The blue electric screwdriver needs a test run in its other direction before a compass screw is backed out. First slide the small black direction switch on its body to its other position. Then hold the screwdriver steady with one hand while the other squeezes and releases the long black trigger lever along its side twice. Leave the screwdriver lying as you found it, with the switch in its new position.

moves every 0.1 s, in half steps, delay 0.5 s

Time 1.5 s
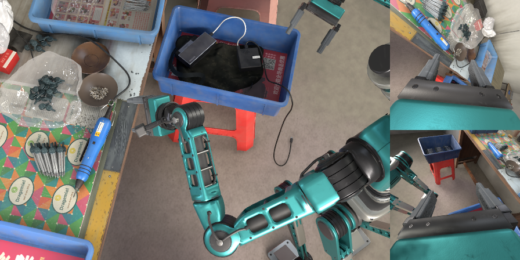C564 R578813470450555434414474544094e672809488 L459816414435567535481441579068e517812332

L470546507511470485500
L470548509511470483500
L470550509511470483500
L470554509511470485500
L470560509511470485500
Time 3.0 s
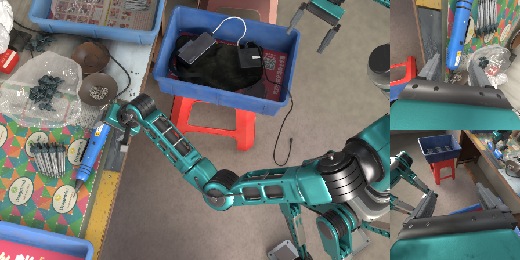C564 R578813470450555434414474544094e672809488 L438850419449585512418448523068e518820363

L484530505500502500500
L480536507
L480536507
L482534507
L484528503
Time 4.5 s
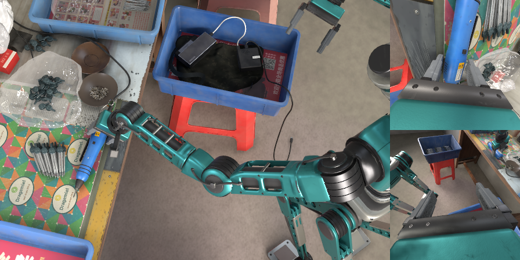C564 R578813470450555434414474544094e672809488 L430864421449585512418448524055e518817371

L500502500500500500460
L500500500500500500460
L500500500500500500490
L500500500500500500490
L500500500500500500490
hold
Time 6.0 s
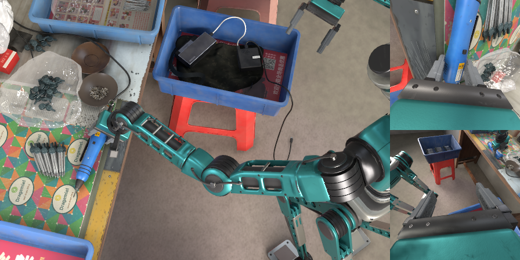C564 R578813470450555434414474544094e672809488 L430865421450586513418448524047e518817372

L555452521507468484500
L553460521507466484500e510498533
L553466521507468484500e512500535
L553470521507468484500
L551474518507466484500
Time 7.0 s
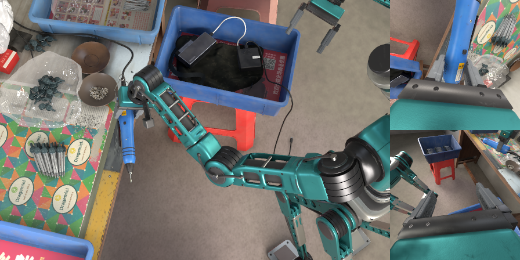C564 R578813470450555434414474544094e672809488 L453843429466594502407467482047e520817378

R485496487512514503460 L543482518507470484500e503492514
R483496487514516503460 L539486518505474486500e477480481
R481494487516518505460 L539488516505474486500e462472462
R481494489516520505460 L543488514507470482500e468472466
R483496489516522505460 L547486516507468480500e477476477
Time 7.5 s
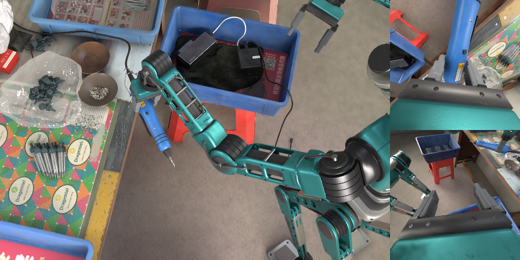C564 R577813469448557436415473545079e672809488 L466838434481598501415483451047e523817386

R483496489518522505462 L547486518507468482500e485482485
R483496489518520505500 L547488520507466482500e490488492
R482496491518520505500 L549488522507466482500e494492496
R484496491518522505500 L549486522507468482500e496496496
R484494491518522505500 L549486520507468482500e496496496
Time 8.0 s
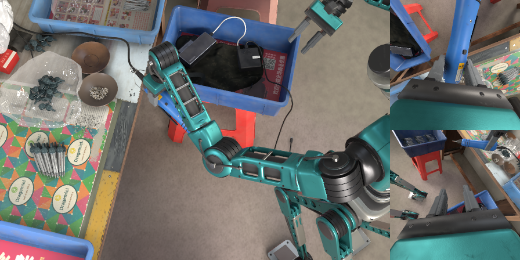C564 R572812466437562454425463554034e673808489 L478835439494600503431499428047e519812383

R484496491518520503500 L549488522507468482500e496498492
R482496491518520503500 L551490522507468482500e495498488
R482496491518522505500 L551488522507468482500e495498488
R482494491518522505500 L553488525509468482500e495498486
R482494491518522505500 L555488527509466482500e495498486
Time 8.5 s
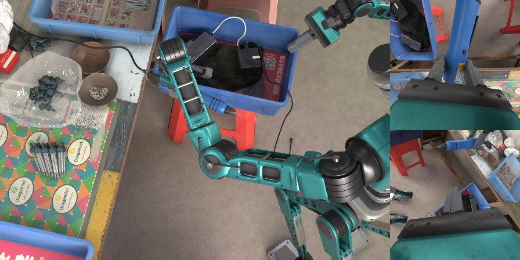C564 R567810463427565480439450561000e672806490 L491832445508599510459513410047e516810380

R480496491518522505500e449518482 L557488527507466482500e495496486
R477496487518520505500e439532471 L563490529507468480500e495496488
R471496483516518505500e432532467 L567490529507468480500e504506494
R457498478512514503500e428532458 L561492527507472484500e510516502
R443504473e428536448 L553494525507478488500
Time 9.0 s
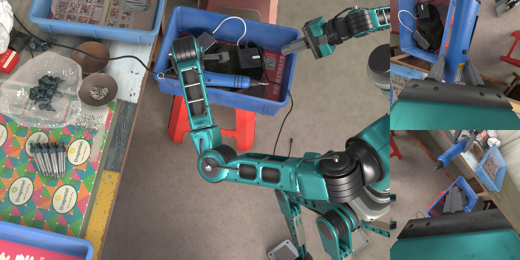C564 R562809461423563506453437562000e664805489 L505830452518596522492524403047e515810377

R439514479502502500500e442538447 L533494516504486492500
R446522491e462536454 L516496507502494494500
R462522502e480530465
R478518507e493522478
R490510506e499514488
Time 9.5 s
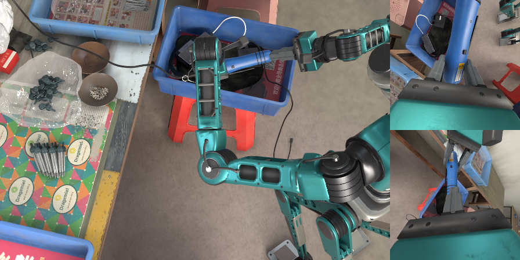C564 R552809456423558527466428560000e648812481 L522828460524591534524528407047e515811376

R496504504
hold
hold
hold
R494506504
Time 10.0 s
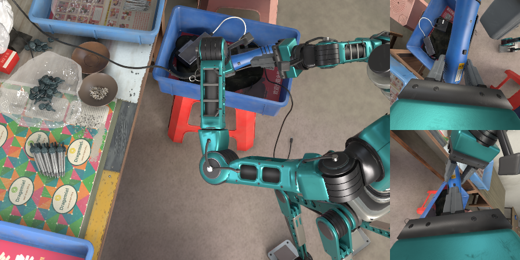C564 R541814455424558527466427560000e638821470 L525828461525590536529529409047e516813376

R484514505e495512484
R478520505500500498500e489520471 L500496500
R476520507e489512477
R478516505
R480510503
R484506499
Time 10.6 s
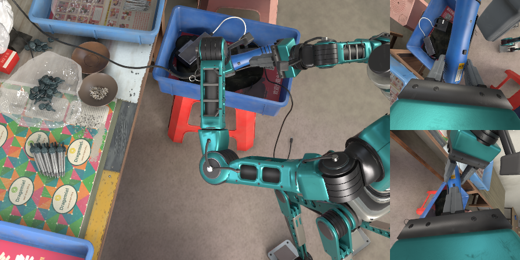C564 R540814456423558527466427560000e638821470 L525828461525590536529529409047e516813376

R488504497
R490502496
R490502498
R490502498
R492502498
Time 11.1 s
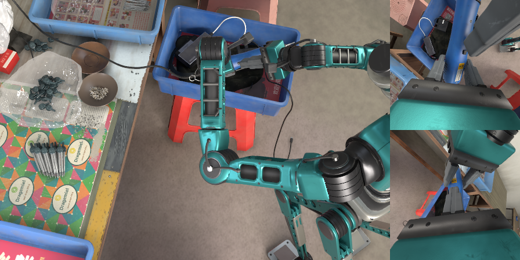C564 R534819457424559527465428560000e635824465 L525828461525590536529529409047e516812376

R494500498
hold
R506494498
R514488495500500500540
R520486495502504496540e496504494
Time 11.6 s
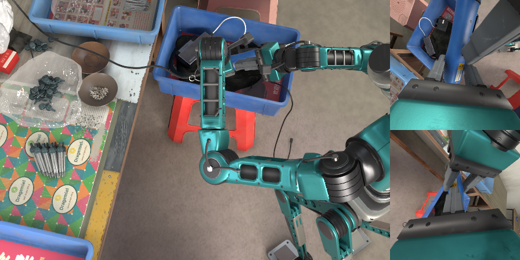C564 R531820456424559527465428560000e633824463 L525828461525590536529529409047e516812376

R524486495504508492540e489508481
R524488497506512490540e485502483
R524490503506512490540
R522494505504510492540
R516498507502508494535
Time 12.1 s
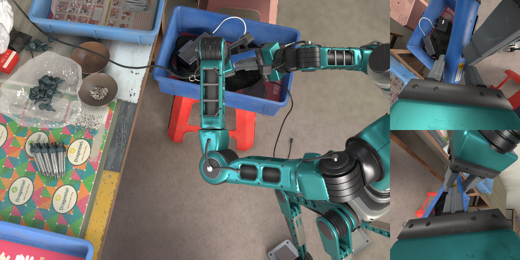C564 R532819456424559527465428560000e633824463 L525828461525590536529529409047e516812376

R508498502502504496500
hold
R502500500
hold
R500502502
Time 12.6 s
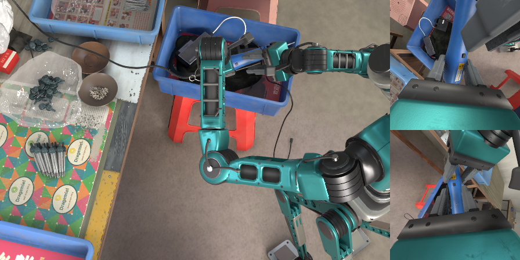C564 R538816456432563537465427559037e631824461 L525828461525590536529529409047e516813376

R504508510
R509516518
R509522524500500502500
R509526528
R507524528
